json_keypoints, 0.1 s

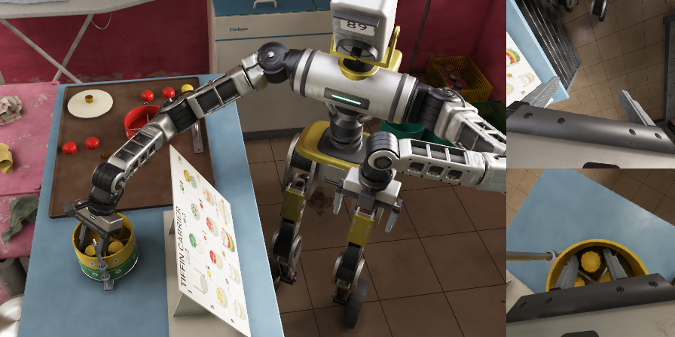R 629 -461 85, 47 -10 -87, -19 -98 0, 47. L 379 137 265, 0 0 -100, 0 100 0, 110. Base. Camera 1158 188 1189, -63 -26 -73, -41 91 3
{"right": {"points": [571.8, -450.1, 190.2, 635.3, -428.6, 85.2, 622.2, -494.4, 85.2]}, "left": {"points": [379.2, 137.4, 385.2, 379.2, 202.3, 265.2, 379.4, 72.3, 265.3]}, "base": [0.0, 0.0, 0.000]}

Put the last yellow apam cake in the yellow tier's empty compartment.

{"right": {"points": [571.7, -450.1, 199.2, 635.3, -428.6, 94.2, 622.2, -494.4, 94.2]}}
